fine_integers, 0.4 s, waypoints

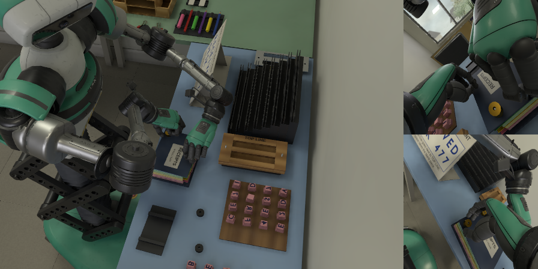R 304 72 81, -1 1 -100, 87 49 0, 28, tips 15 25 124, 23 68 125, 6 67 125, -10 40 66, -22 39 60. L 396 -16 76, -12 -33 -94, 33 88 -35, 0, tips 15 -49 119, 27 -48 123, 3 -48 123, -10 -42 60, -21 -40 55. Base. Camera 562 -761 1184, -11 60 -79, 98 18 0
30407,7154,8076,-15831,-27026,-30,2777,1491,2471,12434,2347,6769,12485,612,6728,12498,-991,4012,6600,-2155,3919,5983,39587,-1565,7634,-5411,-29888,5352,0,1471,-4939,11914,2666,-4828,12341,333,-4816,12259,-1003,-4156,6039,-2126,-4046,5490,0,0,0

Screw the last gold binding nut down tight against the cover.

30252,7374,7745,-15790,-26995,53,0,1717,4991,11624,2228,5703,12174,610,5539,12072,-991,4012,6300,-2055,3919,5683,39517,-1575,6899,-5415,-29890,5276,31,969,-4025,12202,2922,-5040,12433,132,-5418,12559,-1008,-4151,6029,-2082,-4052,5509,1,12,2
